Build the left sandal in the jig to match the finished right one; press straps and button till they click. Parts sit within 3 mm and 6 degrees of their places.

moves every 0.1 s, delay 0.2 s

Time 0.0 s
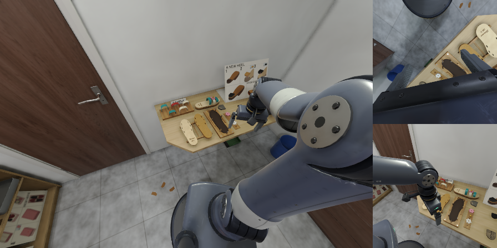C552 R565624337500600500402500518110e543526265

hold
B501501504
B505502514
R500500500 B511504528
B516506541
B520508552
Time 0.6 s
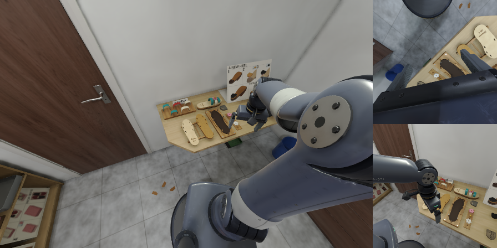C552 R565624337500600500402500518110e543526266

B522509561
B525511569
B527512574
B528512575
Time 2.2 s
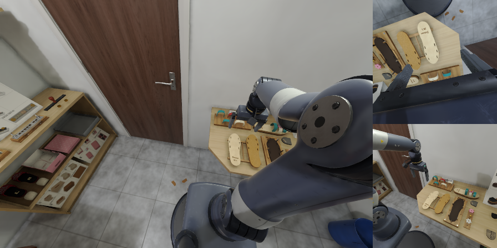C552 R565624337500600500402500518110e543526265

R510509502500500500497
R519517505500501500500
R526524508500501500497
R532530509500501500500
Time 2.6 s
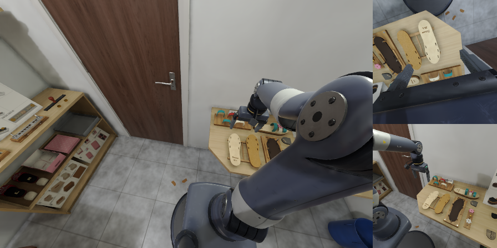C552 R569629338500600500402500518107e545527269

R535533510500501500497
R537534511500501500500
R537535511500501499497
R537535511500502499500
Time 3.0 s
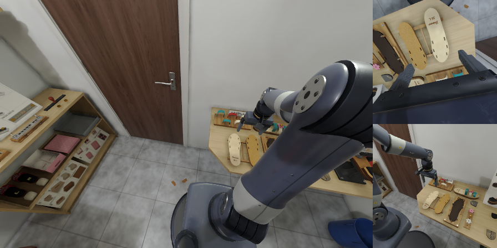C552 R584643343499600500402499520101e554532283

R537534511501502500497
R536533510
R533534509500501499500
R526535507
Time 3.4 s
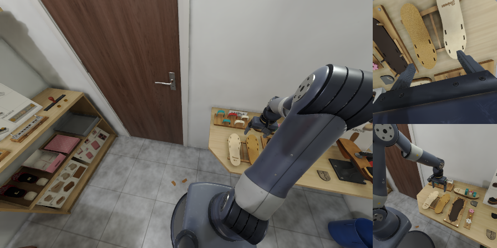C552 R600658347499600500402499522095e567541296

R517534505
R508525502
R502516500
R500507499
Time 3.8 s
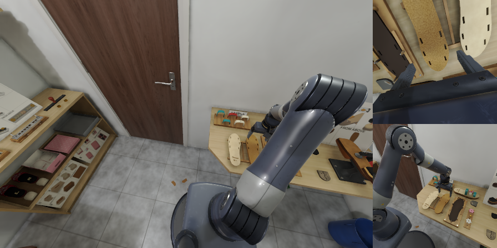C552 R608672350500600499403500523095e575550304

hold
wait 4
R499499500
hold
hold
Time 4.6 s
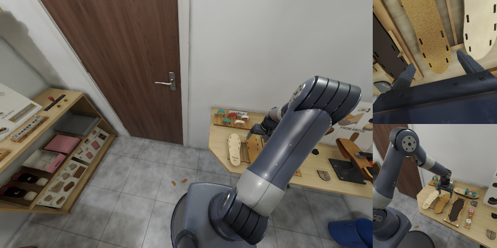C552 R608674350500600500403500523095e576551305

hold
R500505499
R499513498
R498523498501501500500
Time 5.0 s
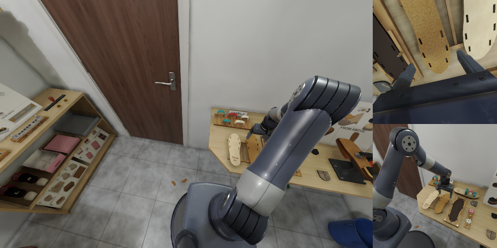C552 R608675350500600500403500523095e576552305

R498527499
R499523499
R500515499500500500500
R500507499
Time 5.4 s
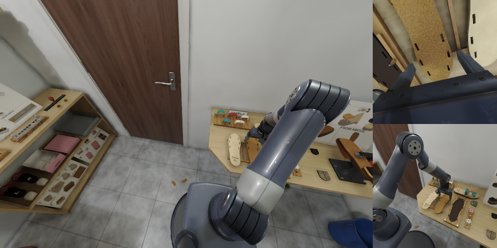C552 R607685349500600500403500523095e579557309

hold
hold
R500499499500500500460
R500499499500500500460
R500499500500500500460
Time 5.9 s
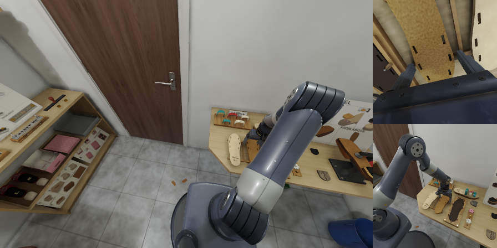C552 R607687349500600500403500523095e579559310

R499500500500500500460
R499500499500500500490
R500500499500500500490
R500500499500500500490
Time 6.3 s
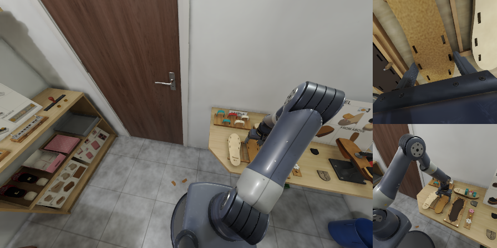C552 R607687350500600500403500523078e579559310

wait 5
R500495499
R500488499
R500476500
R501468499
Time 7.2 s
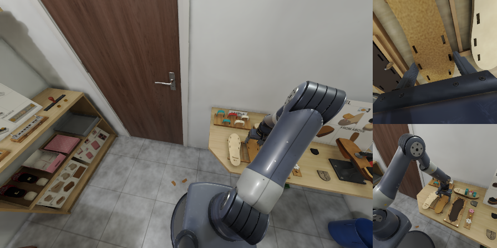C552 R607685349500600500403500523078e579557309

R506468496
R512474493
R513485493
R511494493
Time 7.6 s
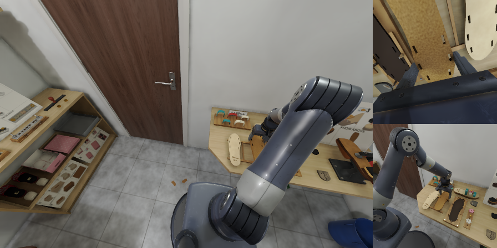C552 R610672348500600500403500523078e576550303

R506499496
hold
hold
hold
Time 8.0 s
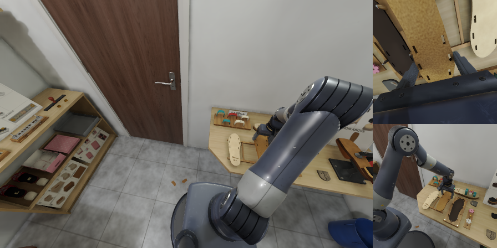C552 R613671347500600500403500523078e577550301

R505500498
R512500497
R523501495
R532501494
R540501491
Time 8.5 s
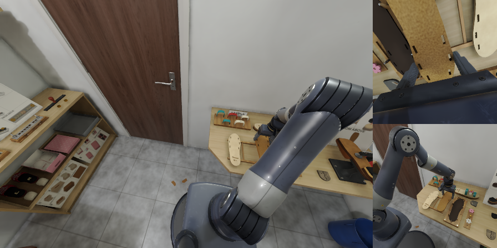C552 R617671346500600500403500523078e580551301

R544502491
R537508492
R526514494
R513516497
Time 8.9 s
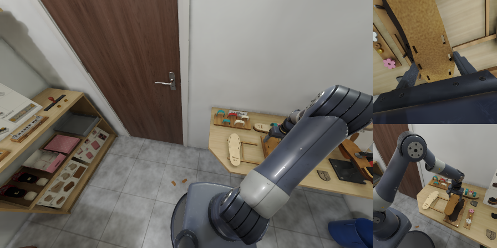C552 R634672343500600500403500523078e589557300

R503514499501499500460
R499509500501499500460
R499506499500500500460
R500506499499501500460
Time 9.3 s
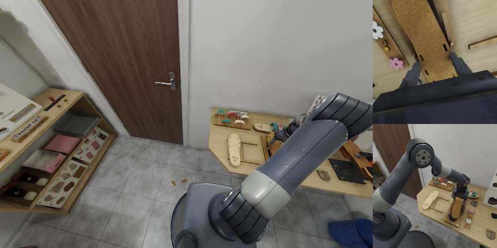C552 R639678342499600501403499523060e593561301

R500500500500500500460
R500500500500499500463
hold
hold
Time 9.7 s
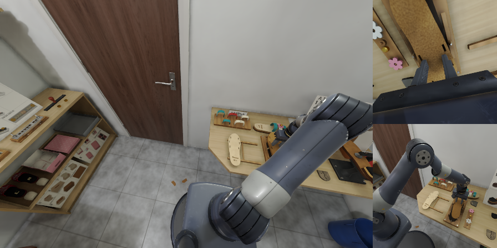C552 R639678342499600502403498522023e593561300

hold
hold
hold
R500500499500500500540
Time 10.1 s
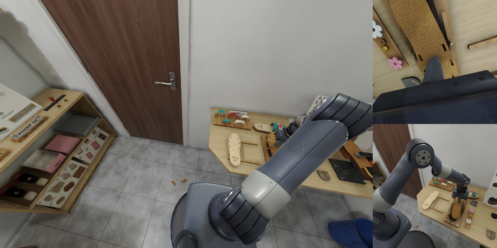C552 R639678342499600501402499522000e593561300

R500500499500500500540
R499500500500500500540
R499500500500500500540
R499500500500500500540
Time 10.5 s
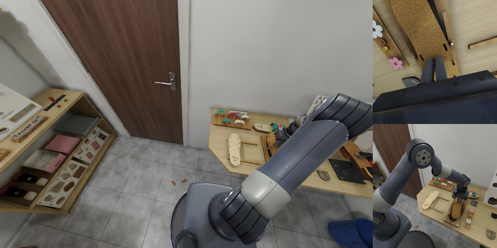C552 R639678342499600501402499522017e593561300

R499500499500501499540
R499500499500500500540
R499500500500500500540
R500500500500500500537
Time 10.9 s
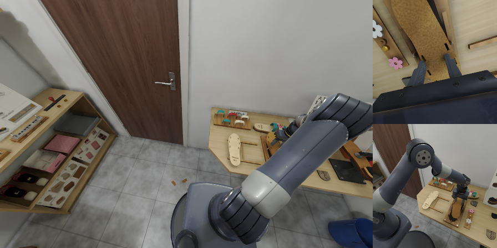C552 R639678342499600501403499523053e593561300

hold
hold
hold
hold
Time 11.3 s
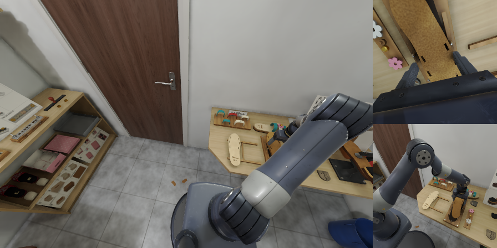C552 R639678342499600501403499522089e593561300

hold
hold
hold
R499497501501498499500
R498493504503496498500
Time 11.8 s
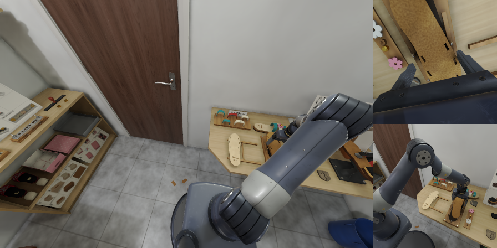C552 R639678342499600501403499522094e593561300

R497489509505493496500
R496489512507490495500
R497499512506491496500
R498511508504495498500
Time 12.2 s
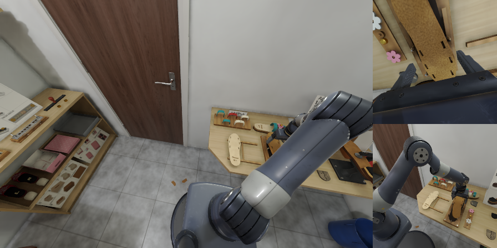C552 R638674346504600508401503512094e590557299

R500514505
R500511501
R500505500
hold
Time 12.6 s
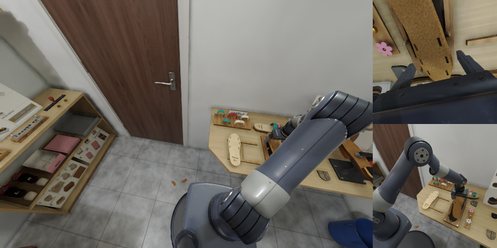C552 R638679348505599512400504508094e591560301

hold
R500500499500500500460
R500500499500499500460
R499499499500500500460
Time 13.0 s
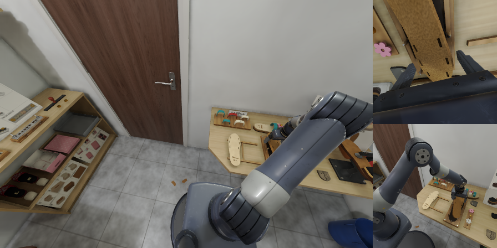C552 R638680348505599512400504508091e591560301

R499499499500500500460
R500499499500500500460
R501500499500500500460
R504500499500500499460
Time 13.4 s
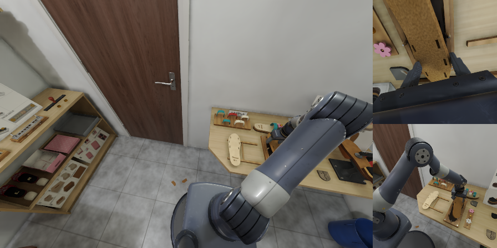C552 R637680348504599512400503507056e592560301

R506501499500500499460
R507505499500500500460
R507509499500501500464
hold
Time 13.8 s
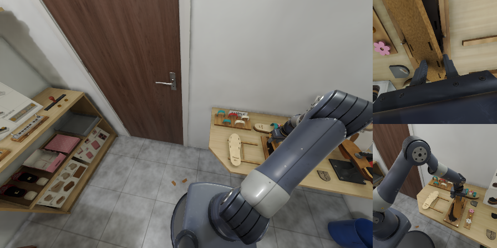C552 R637677349505599512400504507035e591559301

hold
R508511499
hold
hold
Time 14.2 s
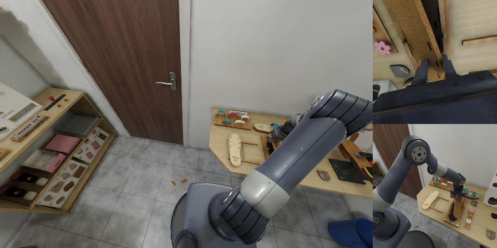C552 R637677349505599511400505507033e591559301

R508511499501501500540
R508511499501501500540
R507510499500500501540
R502501499500500500540
R500499499500500500539
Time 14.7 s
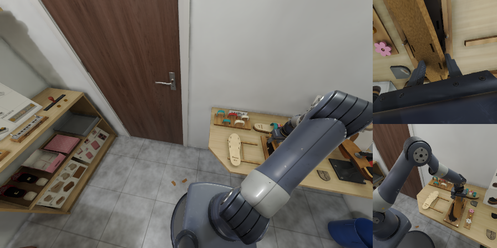C552 R638679348505599512400504507055e591560301

hold
hold
hold
hold
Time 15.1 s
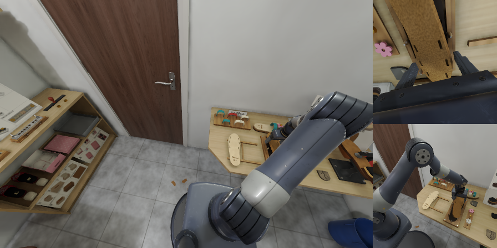C552 R638680348505599512400504507091e592560301

hold
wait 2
R499500500500500502500
R499500501500500505497
R500501501499500509500
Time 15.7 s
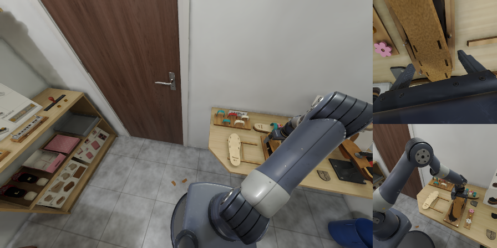C552 R638680348504599512400504507098e592561301

R501500501499499513495
R501501502499499516500
R501500502499499516500
R501500502499499515500
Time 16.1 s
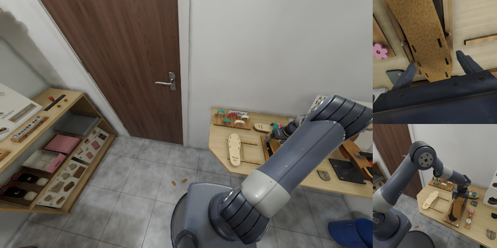C552 R638680349489599510401488506093e597567302

R501500501499499515500
R500500500500500512500
R500499500500500507497
R500499500
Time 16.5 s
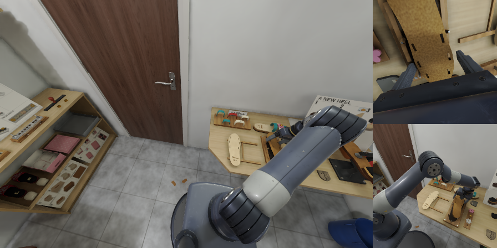C552 R639680349466594508406466505093e604577303

hold
hold
R499499499500500500460
R499499499500500500460
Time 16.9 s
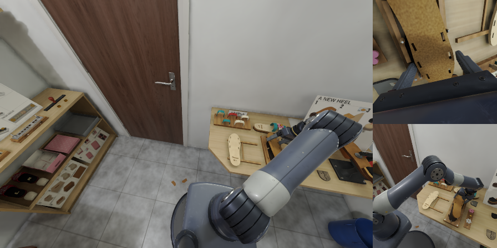C552 R639680350462592508408462506090e605578303

R500499500500500500460
R500499500500500500490
R500499499500500500490
R500499499500500500490
